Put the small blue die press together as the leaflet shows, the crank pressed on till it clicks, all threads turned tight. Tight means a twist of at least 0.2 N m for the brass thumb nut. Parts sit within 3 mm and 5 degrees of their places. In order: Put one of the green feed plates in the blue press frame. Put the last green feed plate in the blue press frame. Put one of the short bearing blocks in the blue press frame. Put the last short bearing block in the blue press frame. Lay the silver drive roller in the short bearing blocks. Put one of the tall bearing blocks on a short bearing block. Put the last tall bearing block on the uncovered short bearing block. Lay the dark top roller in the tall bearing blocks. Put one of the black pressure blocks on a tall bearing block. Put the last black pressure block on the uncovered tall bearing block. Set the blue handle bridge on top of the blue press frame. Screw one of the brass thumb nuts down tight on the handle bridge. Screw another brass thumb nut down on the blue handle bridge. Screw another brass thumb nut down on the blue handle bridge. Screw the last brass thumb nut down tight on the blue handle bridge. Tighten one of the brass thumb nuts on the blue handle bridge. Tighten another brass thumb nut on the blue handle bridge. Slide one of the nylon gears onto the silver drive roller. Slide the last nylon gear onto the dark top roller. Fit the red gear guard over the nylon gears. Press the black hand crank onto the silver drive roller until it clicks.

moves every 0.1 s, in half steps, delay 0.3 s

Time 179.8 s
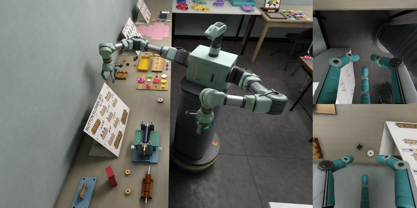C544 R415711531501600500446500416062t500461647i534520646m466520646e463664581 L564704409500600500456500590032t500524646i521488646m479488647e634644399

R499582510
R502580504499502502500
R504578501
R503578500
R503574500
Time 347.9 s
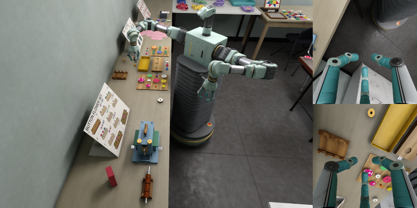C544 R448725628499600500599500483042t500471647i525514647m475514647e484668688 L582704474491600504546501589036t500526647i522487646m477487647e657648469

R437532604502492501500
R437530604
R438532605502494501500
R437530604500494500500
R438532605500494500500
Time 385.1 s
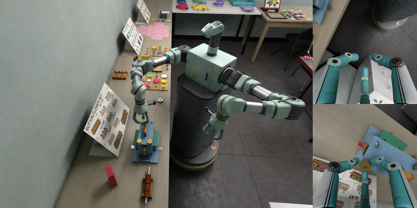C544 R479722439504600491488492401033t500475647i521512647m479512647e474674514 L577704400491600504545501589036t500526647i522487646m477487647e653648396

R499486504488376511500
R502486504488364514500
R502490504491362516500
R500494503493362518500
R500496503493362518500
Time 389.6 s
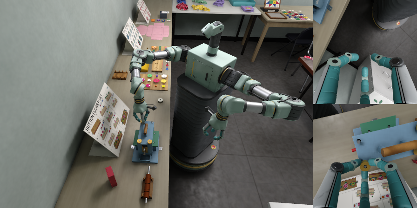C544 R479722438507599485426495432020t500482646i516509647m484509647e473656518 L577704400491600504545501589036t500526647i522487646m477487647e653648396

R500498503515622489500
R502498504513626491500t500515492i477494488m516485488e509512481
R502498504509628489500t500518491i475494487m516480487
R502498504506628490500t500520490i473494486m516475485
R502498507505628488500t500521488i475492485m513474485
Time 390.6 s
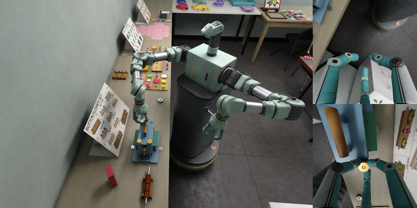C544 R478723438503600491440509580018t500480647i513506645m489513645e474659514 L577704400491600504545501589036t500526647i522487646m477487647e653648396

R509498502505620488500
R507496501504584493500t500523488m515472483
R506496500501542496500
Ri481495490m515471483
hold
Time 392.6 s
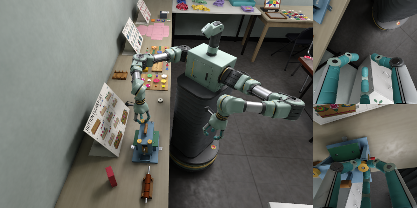C544 R479723439503600492576503565018t500481646i512506645m487513646e474662515 L577704400491600504545501589036t500526647i522487646m477487647e653648396

Ri483498493
R500496497
hold
hold
R500496497501542496500e504516490
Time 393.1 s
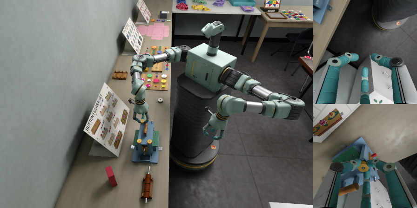C544 R479723439504600492593500538018t500481646i512506645m488514646e473664515 L577704400491600504545501589036t500526647i522487646m477487647e653648396

R500496497502578494500i482500493
R500496497501574493500
R500496497500542497500
hold
hold
hold
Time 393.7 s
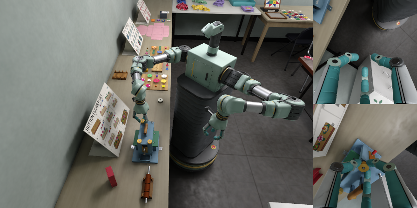C544 R479723439504600492600496502018t500482646i512506645m488515646e474666514 L577704400491600504545501589036t500526647i522487646m477487647e653648396

R498496499498544496500i481502493
R498496499501578493500
R498496499500574494500
R497496497500542497500
Rt501522488i481504492
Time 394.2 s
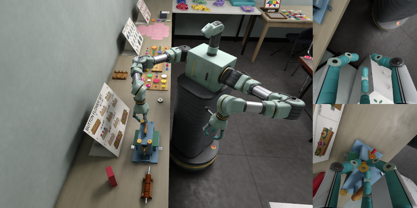C544 R479723439504600492598494481017t500482646i512505645m489516646e474667514 L577704400491600504545501589036t500526647i522487646m477487647e653648396

hold
hold
R497496497500544497500
R497496497500580494500t501522488i480504492
R497496497500576494500
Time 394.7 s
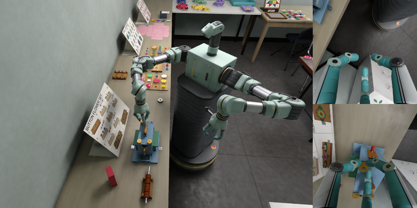C544 R480723439504600493593494464017t500482646i513505645m490516646e474667514 L577704400491600504545501589036t500526647i522487646m477487647e653648396

hold
R490494499497514500500t501522488i487498494
hold
Rt501522487i489497494m508467484
hold
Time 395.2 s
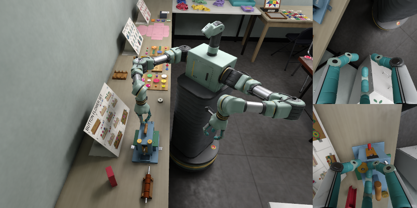C544 R481723439504600493573492432015t500482646i507510644m494516644e474669514 L577704400491600504545501589036t500526647i522487646m477487647e653648396

hold
Rt500512495i494498498m506483493
R489492498t500500501i500500501m500499500
Rt500498500i501501500m499501500
Rt500497500i501502499m497500500
Rt500497499i501502499m495500500
Rt500494500i506504499m491501500
Rt500494500i508503499m487499501
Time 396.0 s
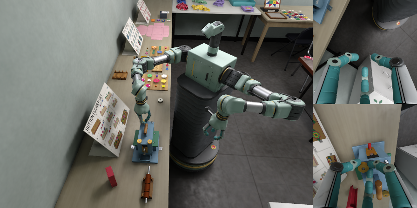C544 R480723439504600492572492431021t500480646i511510646m494519645e474669514 L577704400491600504545501589036t500526647i522487646m477487647e652648396

Rt500497501i509502500m487495502
Rm492495502
Ri503499501m496496501
Ri500499501
hold
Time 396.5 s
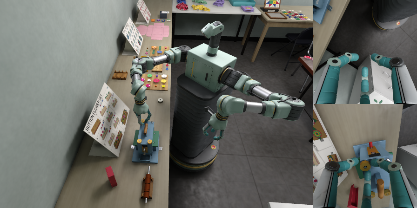C544 R479723438504600491572491431036t500474646i521514646m480516646e473669514 L577705400491600504545501589036t500526647i522487646m477487647e653648396

Rm500499500
hold
R502496504
hold
R500486506
R500466513
R496462539500498500500
R490474576500494500500
R484496610502490501500
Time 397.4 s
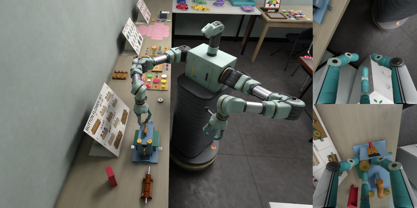C544 R479721439504600491572491431036t500474647i522513647m478513647e473668515 L577705400491600504545501589036t500526647i522487646m477487647e653648396

R481508629503488500500
R480514633503488500500
R481514632503488500500
R481514632503488500500
R483512633503488500500
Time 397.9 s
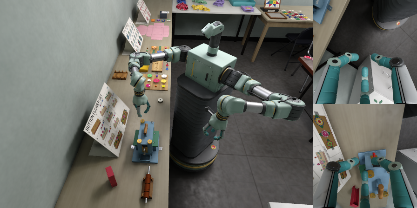C544 R476719458503600492576492436036t500474647i522513647m478513647e465667535 L577704400491600504545501589036t500526647i522487646m477487647e653648396

R483512633503488500500
R481512632503488500500
R481514632503488500500
R481514632502488501500
R481514632502488501500
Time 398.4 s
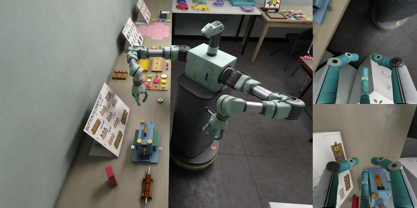C544 R471722487504600494582493443036t500474647i522513647m478513647e461669564 L577704400491600504545501589036t500526647i522487646m477487647e653648396

R481514632502488501500
R481512632503488500500
R483512630503488500500
R483512630503488500500
R483514630502488501500
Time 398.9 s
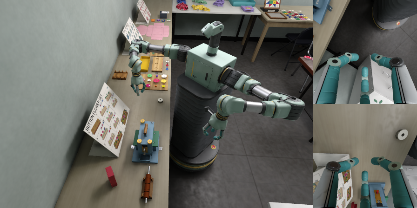C544 R467726516503600495587495451036t500474647i522513647m478513647e467670593 L577704400491600504545501589036t500526647i522487646m477487647e653648396

R483514630502488501500
R483514630502488501500
R483512630502488501500
R483512630502488501500
R483512630503488503500
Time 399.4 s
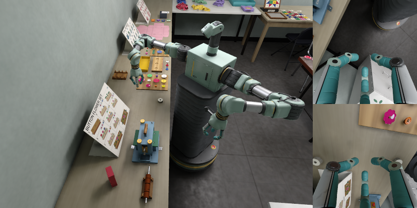C544 R462729545503600496591495459036t500474647i522513647m478513647e481672618 L577704400491600504545501589036t500526647i522487646m477487647e653648396

R483512630503488503500
R483512630503488503500e571502556
R483512630502488501500e567502550
R483514630502488501500e564500542
R483512630502488501500e558498534
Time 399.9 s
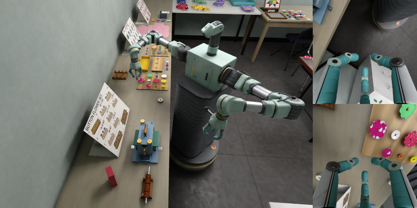C544 R458733575503600497595497468036t500474647i522513647m478513647e499672635 L577704400491600504545501589036t500526647i522487646m477487647e652648396

R483512630502488501500
R483512630502488501500
R483514630503488503500
R483512630503488503500e528496514
R484512629503488503500e519500509
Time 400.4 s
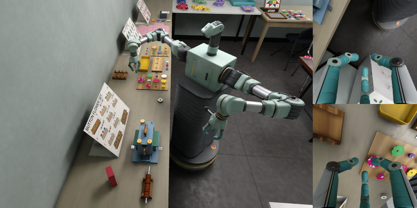C544 R453736604502600498597497477036t500474647i522513647m478513647e512672643 L577704400491600504545501589036t500526647i522487646m477487647e652648395

R484512629500488503500
R483514630502488501500
R484512632503488503500
R483514623503488503500
R485520612502490504500e477512490
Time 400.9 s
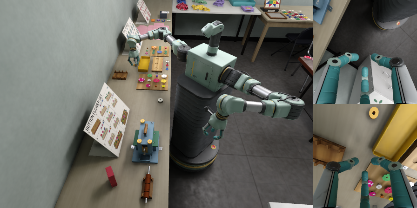C544 R449739630501600499599498485036t500474647i522513647m478513647e516671645 L577704400491600504545501589036t500526647i522487646m477487647e652648395

R491526584502492501500e474518491
R494530547
R500524518502498501500
hold
R503502500
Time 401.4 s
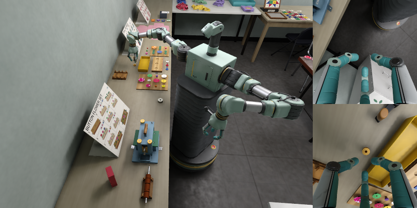C544 R445745657501600499600499493036t500474647i522513647m478513647e512673642 L577704400491600504545501589036t500526647i522487646m477487647e652648396

hold
hold
hold
hold
hold
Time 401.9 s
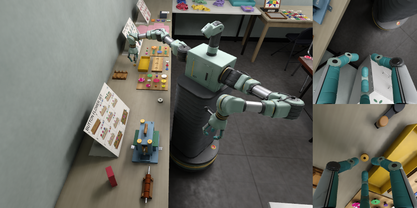C544 R444748658500600500600500494036t500474647i522513647m478513647e511673642 L577704400491600504545501589036t500526647i522487646m477487647e652648396

R505496497
hold
hold
R501496498
hold
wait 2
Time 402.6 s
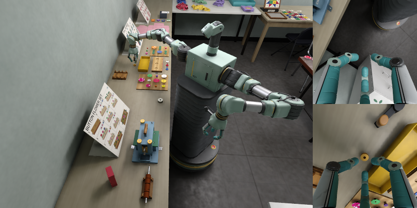C544 R445747658500600500600500494036t500474647i522513647m478513647e512673642 L577704400491600504545501589036t500526647i522487646m477487647e652648396

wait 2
R502516501t500497500i503502500m497501500
R502536501
R502550501
R502548501m499501500
R502538501
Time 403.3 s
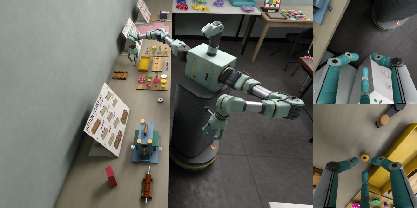C544 R445750658500600500600500494039t500472647i524514647m476514647e511674642 L577704400491600504545501589036t500526647i522487646m477487647e652648396

R503524500
hold
hold
hold
Rt500505500i496497500m504498500
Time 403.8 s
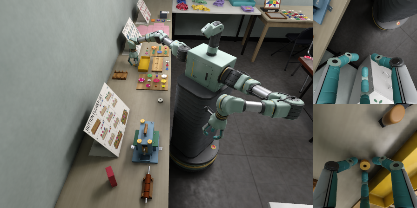C544 R444759658500600500600500494042t500471647i525515647m475514647e509677641 L577704400491600504545501589036t500526647i522487646m477487647e652648396

Rt500506500i495497500
Rm504497500
Rt500506500i495497500m505497500
Rt500506500i495497500
Rt500506500i495497500m505498500
Rt500506500i495497500m505497500
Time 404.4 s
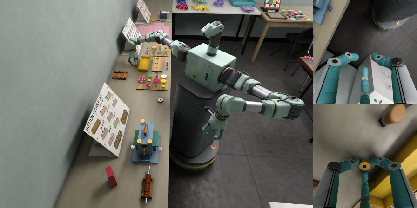C544 R445759658500600500600500494032t500477647i521512647m479512647e509677641 L577704400491600504545501589036t500526647i522487646m477487647e652648396

Rt500501500i499499500m502499500
Rt500504498i495497497m504497498
Rt500507496i490494495m508495495
Rt500510495i487493493m511493494
Ri488493494m511494494
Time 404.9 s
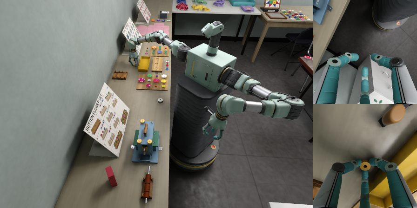C544 R445759658500600500600500494023t500482648i517510647m482510647e509677641 L577704400491600504545501589036t500526647i522487646m477487647e652648396

hold
hold
R503472500
R503446497e512488508
R506414487500492500500
